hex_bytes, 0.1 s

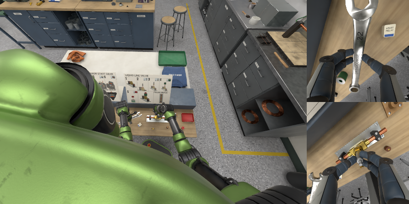R 43 908 326, 1 100 -1, 84 -1 -54, 5, tips 0 -10 144, 12 12 146, -12 11 146. L -225 944 296, -8 99 14, 42 16 -89, 16, tips 0 17 145, 12 -17 146, -12 -17 146. Base. Head 29 63. Camera 1818, 0 89 45, 100 0 0

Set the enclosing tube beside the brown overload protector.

8037FE7EF80B80A782FFF800800800800800800800800800800800800800800800FC6800800800800800800800800800800800800800800
